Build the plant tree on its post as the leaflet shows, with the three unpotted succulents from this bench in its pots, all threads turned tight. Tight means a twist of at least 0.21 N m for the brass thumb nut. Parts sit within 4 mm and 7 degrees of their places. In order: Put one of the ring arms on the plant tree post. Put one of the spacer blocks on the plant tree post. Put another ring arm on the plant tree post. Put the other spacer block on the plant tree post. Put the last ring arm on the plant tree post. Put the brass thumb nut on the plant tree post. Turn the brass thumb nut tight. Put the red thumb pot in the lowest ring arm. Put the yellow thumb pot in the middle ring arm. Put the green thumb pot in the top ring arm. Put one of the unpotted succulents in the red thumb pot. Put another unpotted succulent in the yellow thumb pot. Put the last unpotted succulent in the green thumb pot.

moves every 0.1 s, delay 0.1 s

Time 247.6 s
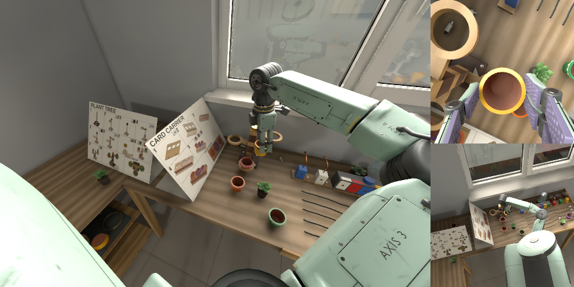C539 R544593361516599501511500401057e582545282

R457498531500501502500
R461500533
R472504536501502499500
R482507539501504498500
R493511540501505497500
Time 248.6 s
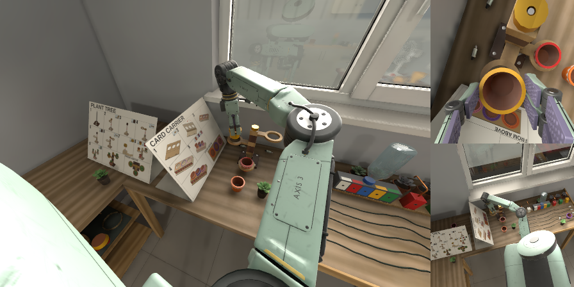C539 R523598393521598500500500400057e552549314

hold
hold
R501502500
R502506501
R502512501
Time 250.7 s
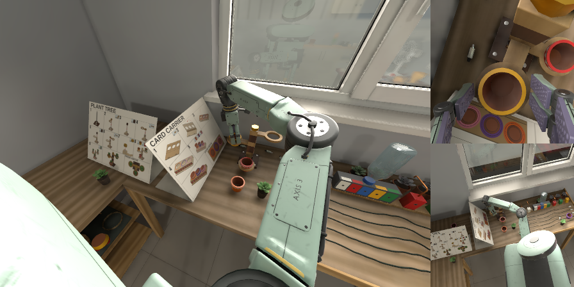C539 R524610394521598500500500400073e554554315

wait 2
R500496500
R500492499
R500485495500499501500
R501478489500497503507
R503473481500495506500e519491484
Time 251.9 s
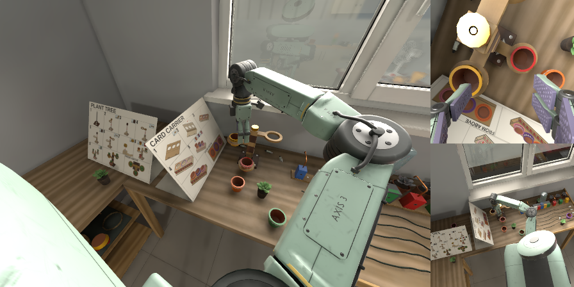C539 R528595375508600502512501401080e569548300

R517513454498500502500
R518515452498500502500
R517515452
R517515452499500502500e526511457
R517514452
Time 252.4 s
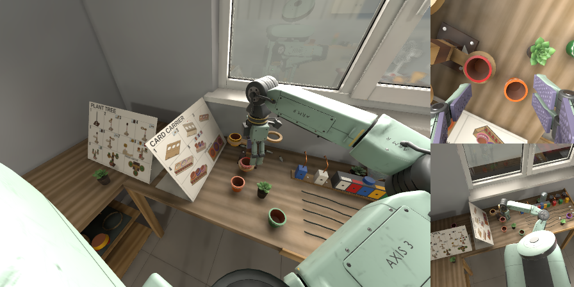C539 R537602351505600502513501401080e586549279

R518515453499501502500
R518516454499500502500
R518517454
R519518454498499501500
R519518457498499502500e509520452
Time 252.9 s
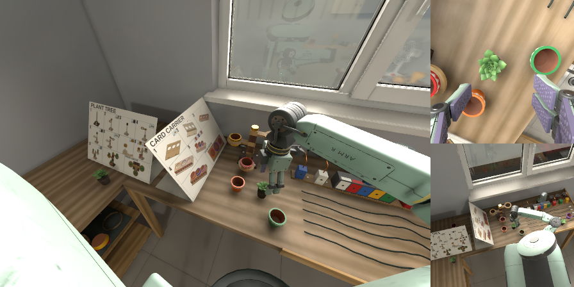C539 R548610326503600502513501401080e596555253

R518517461499499502500
R516515466499499501500
R511511476
R506507485
R503503493
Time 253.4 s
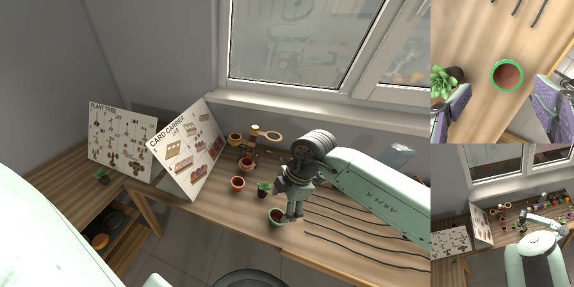C539 R556618309501600500514500401080e599564230

hold
hold
hold
R500506500
R500512500
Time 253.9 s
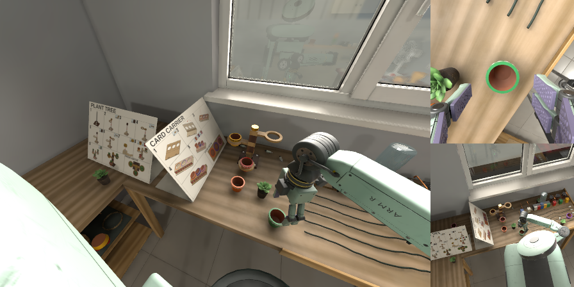C539 R556618308501600500514500401080e599564228

R500520499
R499525499
R500525500
R500521500
R500514500
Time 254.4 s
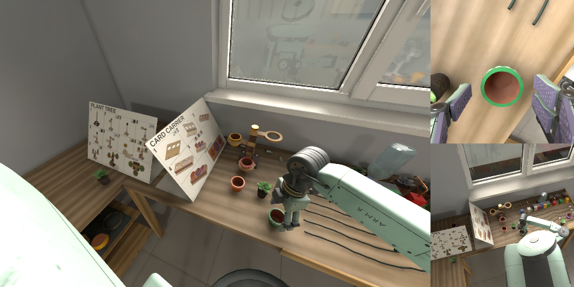C539 R556630307501600500514500401080e600569229

R500508500
hold
hold
R500500500500500500471
hold
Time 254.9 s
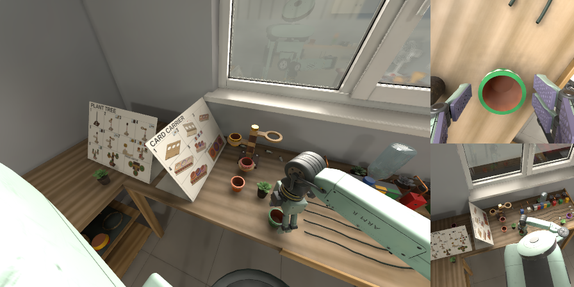C539 R556633307501600500514500401080e600571229

hold
hold
hold
hold
hold
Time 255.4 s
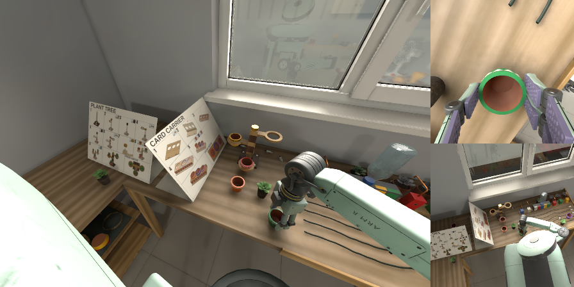C539 R556633307501600500514500401057e600571229

hold
R500500500500500500493
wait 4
R500496500e501504499
R500491501e501501499
R501483503500499500500e499492503
R502476507e499487506
R503468515
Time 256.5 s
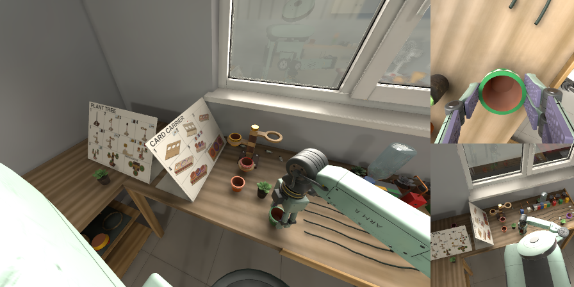C539 R556629308501600500515500401057e600570229

R505463522500499499500
R507461528
R509459532500498499500
R509458534501498499500
R508459535501498498500
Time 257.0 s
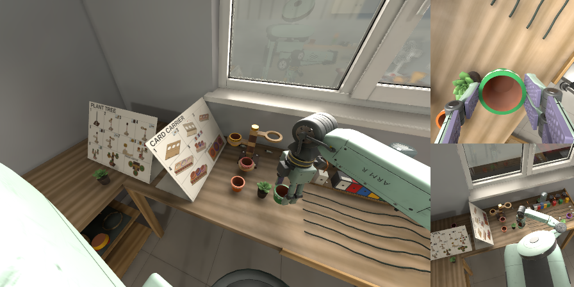C539 R559609320502600500517499401057e598559240

R508461536501498498500
R507465538
R505468542501498499500e489487538
R503472544
R502475548500498499500
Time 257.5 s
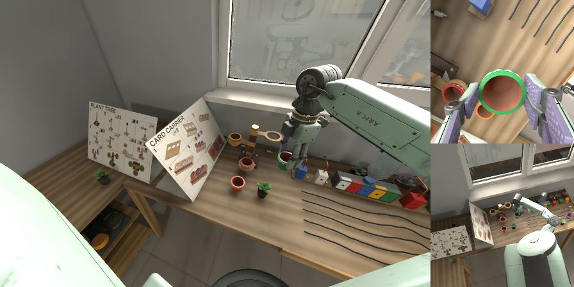C539 R563589340503600500520500402057e593549258

R502479550500497499500
R501486549501496499500
R502492549501495500500
R503501544501495501500
R503507539501494502500
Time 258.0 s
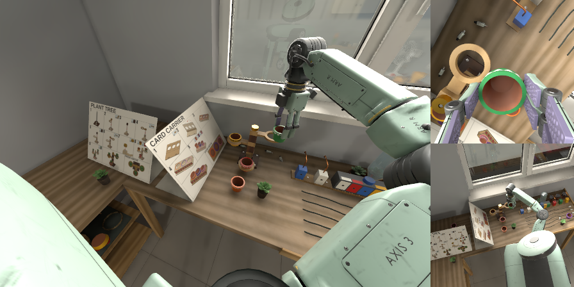C539 R563579366503600500526499404057e582545282

R503509528501495501500
R502507517500497500500
R501504508
hold
R501501500
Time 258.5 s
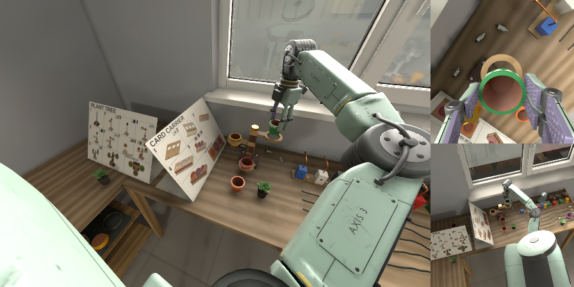C539 R564582379501600499533499406057e575548294

hold
hold
hold
R500503500
R500507500
R501512501
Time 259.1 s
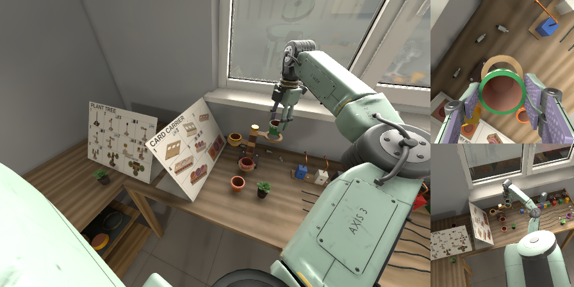C539 R564583379501600500533499406057e575548294

R501516501
R501518500
R500518500
R500515500
R500513500
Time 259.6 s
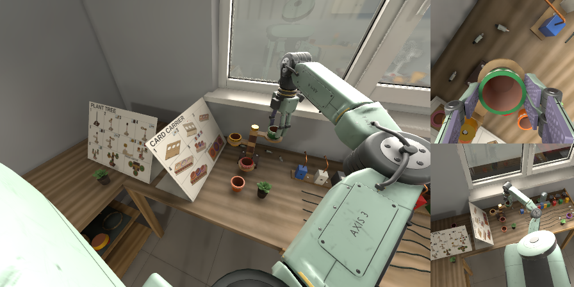C539 R564591379501600500533499406057e578552293

R501509500
R500505500
R500502500
hold
R500501500500499501500
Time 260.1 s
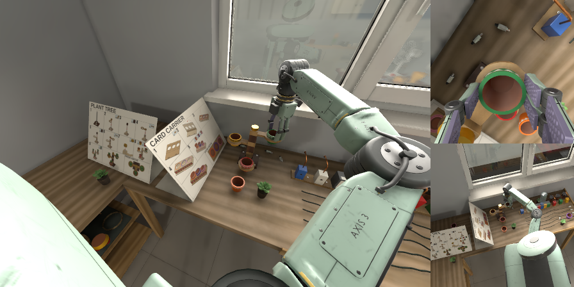C539 R565595379501600500533500406057e579554293

hold
R499502500500500500500
hold
hold
R500502500500500500516
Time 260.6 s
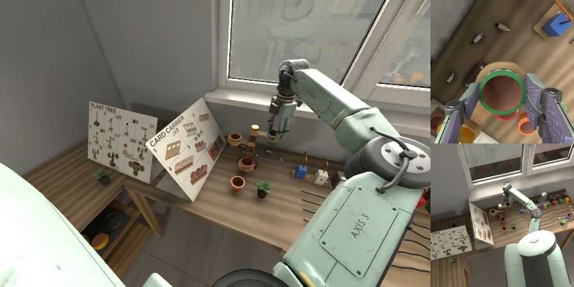C539 R565595379501600500533500406057e579554293

hold
hold
hold
hold
hold
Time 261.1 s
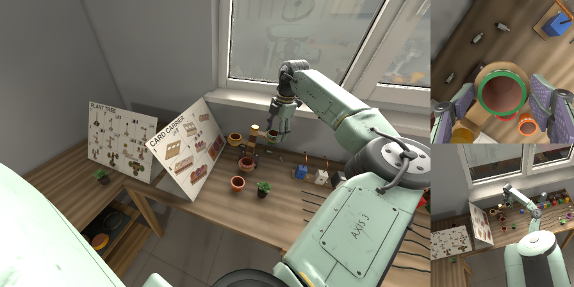C539 R565595379501600500533500406073e579554292

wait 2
R500496500
R499492499
R495486497
R491481494500500500507
R486479488
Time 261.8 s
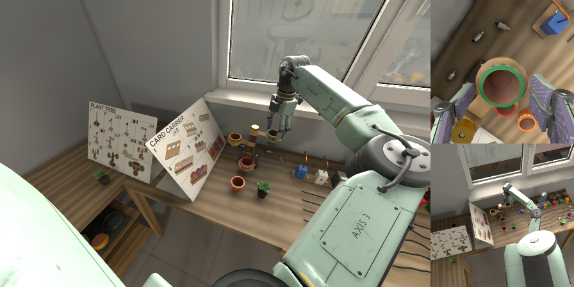C540 R563591378501600500533500406073e578553292

R481482481
R481493474500502500500e510496483
R483505469500503500500e515502478
R488518466500504500500
R491526464500505500500
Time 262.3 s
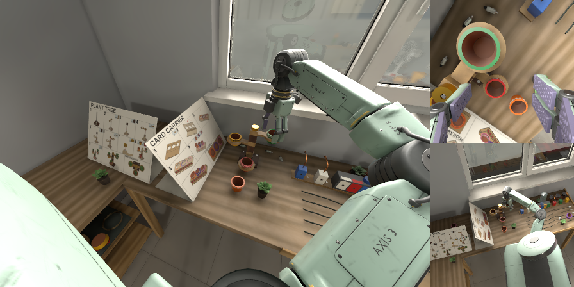C539 R554587366502600501531500405080e582549284

R493532462499506500500
R494534462499506500500
R495534463499506500500
R496535464499506501500
R498531469499505502500
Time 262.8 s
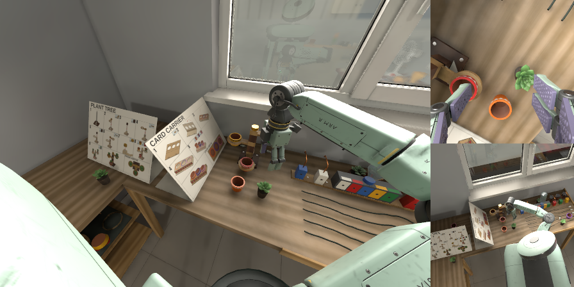C539 R551604346503600501520500402080e592554268

R498527474499504502500e511517479
R498520481e508514485
R499513488499501501500
R500506494
R500502498
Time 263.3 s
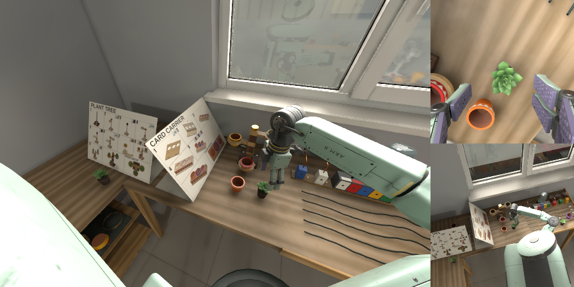C539 R550616335501600500515500401080e597560258

hold
hold
R500505500
R500511500
R499519499
R499525499
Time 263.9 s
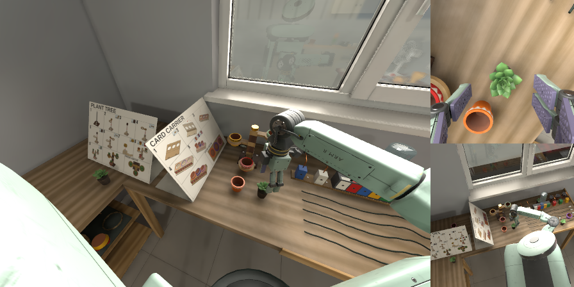C539 R550619335500600500515500401080e597562258

R500525499
R501520500
R500513500
R500508500
R500503500
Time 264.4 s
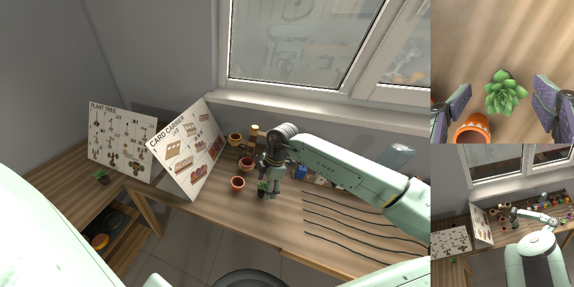C539 R550629335500600500515500401080e598567258

hold
R500500500
R500500500500501500460
R500500500500501500460
R500500500500500500460
R500500500500500500462
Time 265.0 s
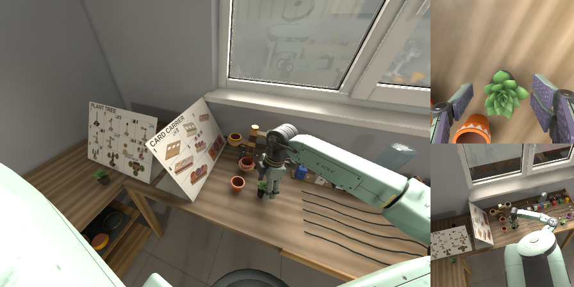C539 R550630335500600500514500401073e598567258

hold
hold
hold
hold
hold
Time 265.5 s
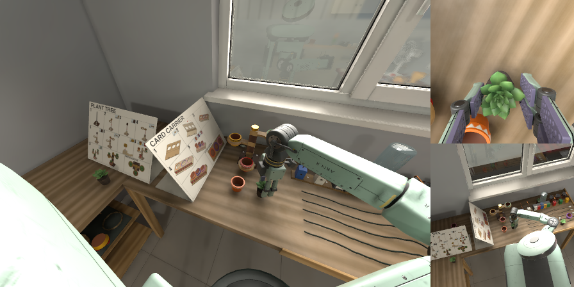C539 R550630335500600500514500401047e598567258

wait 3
R500497500
R500492500
R499484503
R497477507
R493470514500502499500
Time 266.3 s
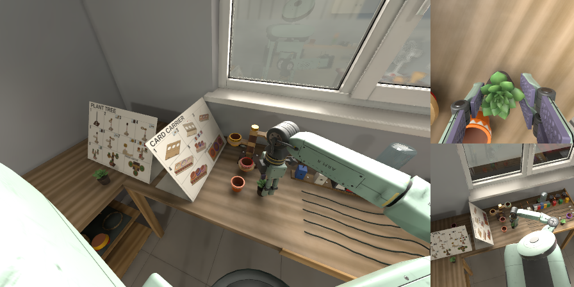C539 R550626335500600500514500401047e598565259

R490465521500504499500
R488465528500507499500
R487468533501510499500
R486476538501513499500
R486487539500515499500e481493537
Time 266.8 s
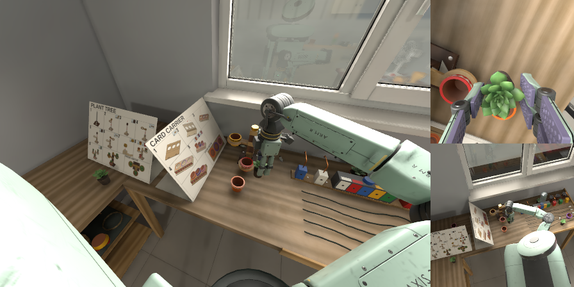C539 R545609347502600500504500400047e591555271

R486499537500513500500
R487507533501510501500
R491508524502507501500
R495507514502504501500
R497504507
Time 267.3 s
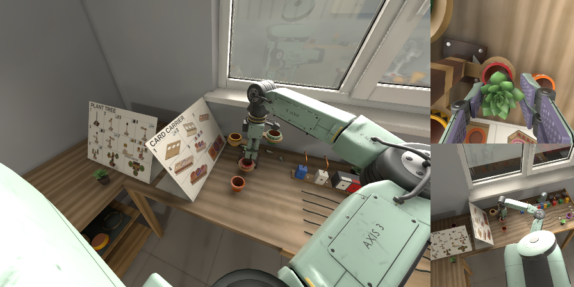C540 R538608365501600499483500401047e582554287

R499502502
hold
hold
R500501498
R499503496
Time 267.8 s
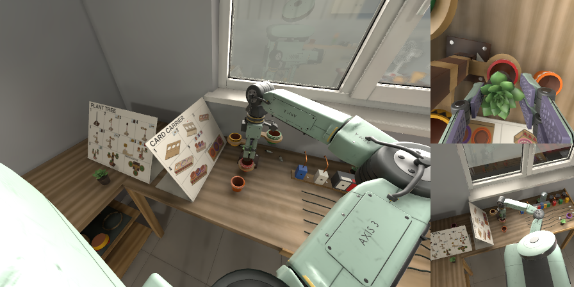C539 R537609367501600500482500402047e582555289

R499507496
R500512497
R500515498
R500516499
R500517500
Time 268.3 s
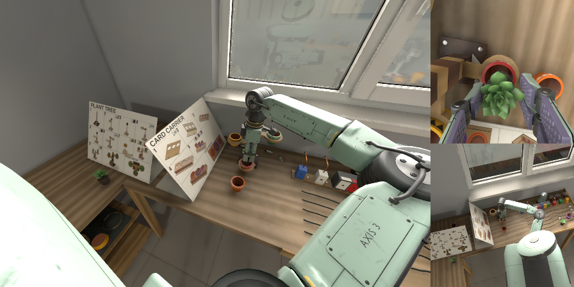C540 R537614365501600500482500402047e583556288

R500517500
R500513500
R500511500
R500508500
R500505500
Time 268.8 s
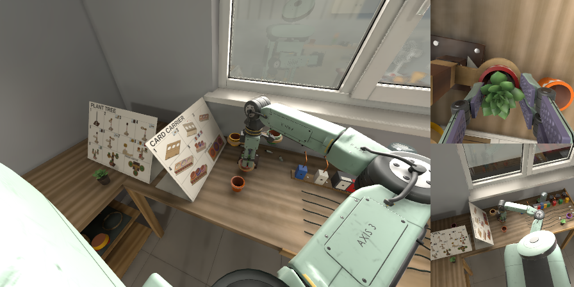C539 R537621365501600501482501402047e584560288

hold
hold
hold
R500501499499500500517
hold
hold
